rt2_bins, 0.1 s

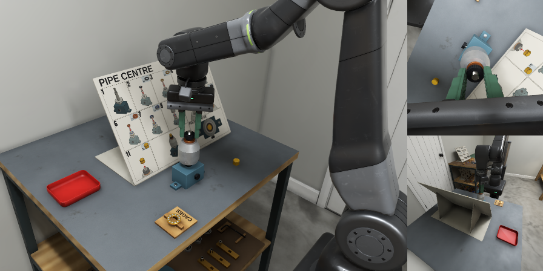R 528 6 156, 0 0 -100, 77 64 0, 27. Base. Camera 12 556 598, 56 -65 -51, -74 -67 5

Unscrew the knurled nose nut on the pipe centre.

0 128 128 128 127 128 170 255 128 128 128
